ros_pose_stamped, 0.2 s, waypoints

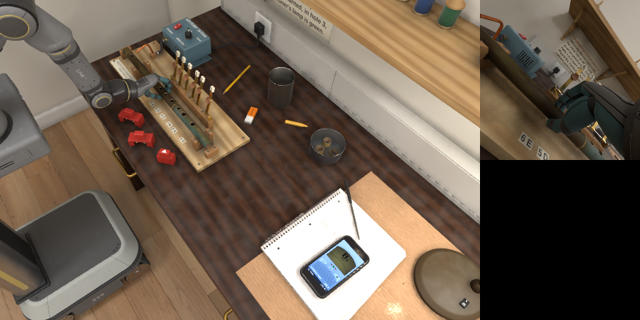R 533 -52 40, 48 -2 -88, 88 1 48, 22, tips 13 21 104, 17 55 106, 3 56 105. Base. Camera 238 -854 884, 33 45 -83, 80 -60 0
pose: {position: {x: 0.5325, y: -0.0522, z: 0.0400}, orientation: {x: 0.685, y: 0.685, z: 0.166, w: 0.182}}
gripper: {position: 0.0223}
thumb: {thumb_x: 0.0126, thumb_y: 0.0205, thumb_z: 0.1042}
index: {index_x: 0.0175, index_y: 0.0552, index_z: 0.1055}
middle: {middle_x: 0.0034, middle_y: 0.0557, middle_z: 0.1054}
base: {forward: 0.0000, left: 0.0000, turn_left: 0.000}

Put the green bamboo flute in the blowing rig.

pose: {position: {x: 0.5326, y: -0.0529, z: 0.0412}, orientation: {x: 0.687, y: 0.684, z: 0.169, w: 0.178}}
gripper: {position: 0.0246}
thumb: {thumb_x: 0.0125, thumb_y: 0.0203, thumb_z: 0.1040}
index: {index_x: 0.0175, index_y: 0.0572, index_z: 0.1055}
middle: {middle_x: 0.0034, middle_y: 0.0577, middle_z: 0.1054}
base: {forward: -0.0001, left: 0.0006, turn_left: 0.000}
